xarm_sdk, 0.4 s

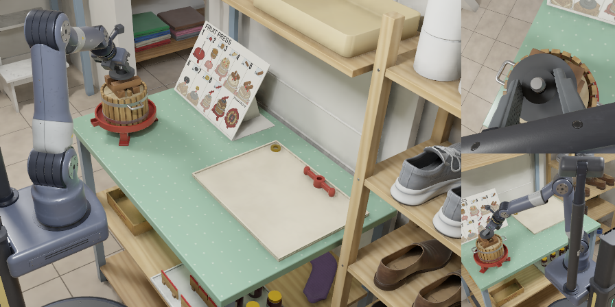R 450 370 1097, 51 38 -77, 61 -79 2, 40. Base. Camera -313 -1351 2093, 47 66 -59, 82 -57 2
arm.set_servo_cartesian([450.3, 369.9, 1096.8, 178.5, -39.5, 38.7])
arm.set_gripper_position(307)
base.move(0.0, 0.0, 0.0)

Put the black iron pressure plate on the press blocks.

arm.set_servo_cartesian([450.3, 370.5, 1087.5, 178.5, -39.6, 38.7])
arm.set_gripper_position(230)
base.move(0.0, -0.1, 0.0)
